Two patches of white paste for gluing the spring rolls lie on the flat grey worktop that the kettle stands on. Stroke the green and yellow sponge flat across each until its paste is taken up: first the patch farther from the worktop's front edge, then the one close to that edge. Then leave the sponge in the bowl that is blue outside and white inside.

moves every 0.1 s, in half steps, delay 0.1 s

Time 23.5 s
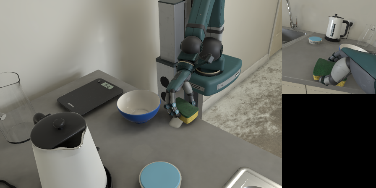C533 R526639432520585451414491450047t516514624i521574625m504576625e570543536

R492510469500498500500
R490502462
R489502458500498500500
R488502457
R488502457497498501500
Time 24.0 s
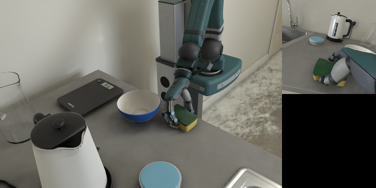C533 R524640424521585451415492449046t516514624i521574625m504576625e566544529

R488502457
R489502458
R491502461500498500500
R491502465
R493502478
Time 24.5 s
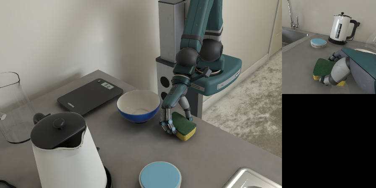C533 R521640413522584451416491447046t516514624i521574625m504576625e561545519

hold
hold
hold
R500482500
R500462500
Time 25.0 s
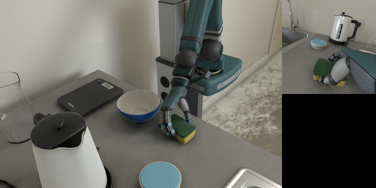C533 R520640412522584451416491447046t516514625i521574625m504576625e561545518

R500442500
R498432499
R492426506499502502500
R483428513499504502500
R462440529500510500500
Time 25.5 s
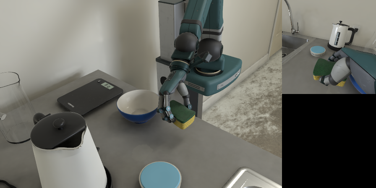C533 R518621413520584450415490448046t516514624i521574625m504576625e566544528

R443458541500516500500
R427478550500520500500
R420492557500522500500
R418500558500522500500
R422504557500522500500
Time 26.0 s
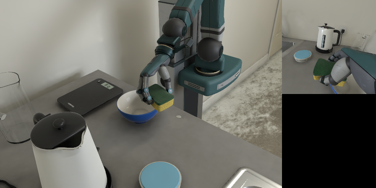C533 R500616426512584447407490464046t516514624i521574625m504576625e568543533

R435504547502518501500
R447504536502514501500
R463504525
R479504516500506500500
R490502509
